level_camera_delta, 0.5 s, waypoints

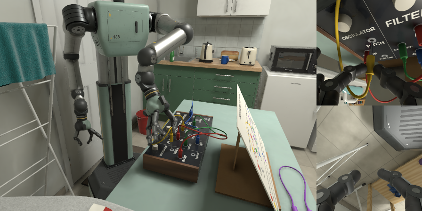R -446 653 1028, 3 99 -13, 85 5 52, 25, tips 0 -22 145, 23 102 129, 0 20 147, -23 102 129. L 46 354 626, 41 76 -50, 78 -1 62, 8, tips 0 15 145, 23 -79 145, 0 -11 147, -23 -79 145. Base. Camera 1281, 1 36 93, 100 -1 0

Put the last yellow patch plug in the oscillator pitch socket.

R500500500500500500501t500500500i500500500m500501500r500500500 L501500501500500500492t500494498i500496498m500509496r500496498 B500500500
